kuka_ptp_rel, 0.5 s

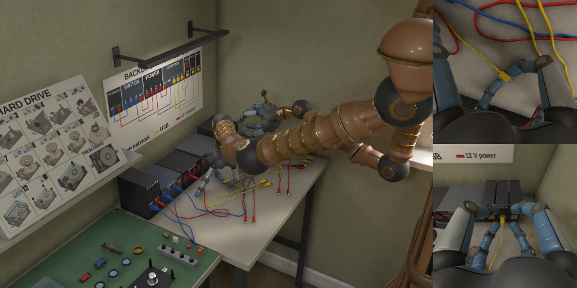R joints 64 -2 -54 113 11 -49 121, 762 -307 169, 90 0 -44, -31 -70 -64, 42, tips 0 -31 179, 32 0 179, 0 31 179, -31 0 179. L joints 7 53 -77 59 55 -79 32, 724 -65 0, -2 -5 -100, -95 32 0, 26, tips 0 23 163, 146 0 158, 0 -22 163, -148 0 156. Torso joints 456. Base. Camera -11 1209 1011, 45 -74 -49, -85 -52 0

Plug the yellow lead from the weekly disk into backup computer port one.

R: PTP_REL {A1 -0.03, A2 0.10, A3 -0.03, A4 -0.12, A5 -0.02, A6 0.05, A7 0.10}
L: PTP_REL {A1 -0.30, A2 -0.01, A3 0.08, A4 -0.49, A5 -0.06, A6 0.12, A7 -0.29}
L: GRIP(9.6)
L: SET_thumb({thumb_x 0.0, thumb_y -7.5, thumb_z -0.3})
L: SET_middle({middle_x 0.1, middle_y 7.3, middle_z -0.4})
